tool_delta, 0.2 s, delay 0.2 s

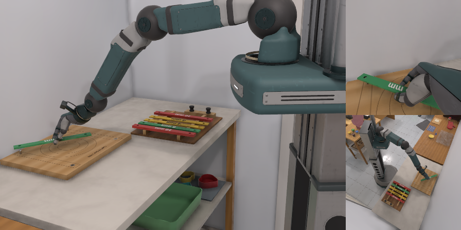R -435 531 1344, -56 80 -21, -37 -2 93, 10, tips 15 29 124, 16 63 126, 7 45 63. Base. Camera 587, -1 32 95, 100 2 0

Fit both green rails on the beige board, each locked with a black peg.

R492502511500500500490t501510497i501489497m500500500 B500500500
